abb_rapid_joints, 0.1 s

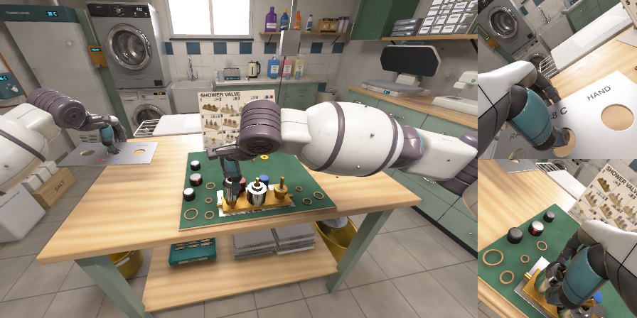R joints 114 47 -78 127 57 -83 68, 657 -63 122, 0 1 -100, 98 20 0, 30, tips 22 24 153, 22 92 154, 9 56 79. L joints 97 49 -50 89 49 -69 32, 924 345 143, 19 0 -98, -98 0 -19, 50, tips 21 -23 153, 30 -93 155, 6 -93 155. Torso joints 390. Base. Head -10 33. Camera 239 -15 480, 83 -14 -55, -17 -99 0
T_ROB_R: MoveAbsJ [114.1,46.5,-78.0,126.7,56.5,-83.2,67.7], vmax, fine, tool0;
T_ROB_R: g_MoveTo 30.1;
T_ROB_R: Set_thumb [21.6,23.6,152.9];
T_ROB_R: Set_index [21.7,92.0,154.4];
T_ROB_R: Set_middle [8.6,56.2,78.8];
T_ROB_L: MoveAbsJ [96.6,49.3,-50.0,89.3,48.8,-68.9,31.8], vmax, fine, tool0;
T_ROB_L: g_MoveTo 49.9;
T_ROB_L: Set_thumb [21.3,-22.8,153.0];
T_ROB_L: Set_index [29.9,-92.8,154.6];
T_ROB_L: Set_middle [5.7,-93.5,154.6];
Set_torso [390.0];
Set_base [0.0,0.0,0.0];
Set_head [-9.9,33.0];

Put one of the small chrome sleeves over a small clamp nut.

T_ROB_R: MoveAbsJ [112.7,46.7,-78.6,127.0,54.8,-82.6,68.1], vmax, fine, tool0;
T_ROB_R: g_MoveTo 14.5;
T_ROB_R: Set_thumb [22.5,40.2,150.1];
T_ROB_R: Set_index [23.6,75.8,151.7];
T_ROB_R: Set_middle [8.6,56.2,78.7];
T_ROB_L: MoveAbsJ [96.8,49.2,-50.0,89.2,49.1,-69.3,31.7], vmax, fine, tool0;
T_ROB_L: g_MoveTo 35.1;
T_ROB_L: Set_thumb [21.8,-36.7,151.1];
T_ROB_L: Set_index [29.8,-83.5,153.2];
T_ROB_L: Set_middle [5.8,-90.2,153.9];
Set_base [0.1,-0.1,0.0];
Set_head [-9.9,33.2];
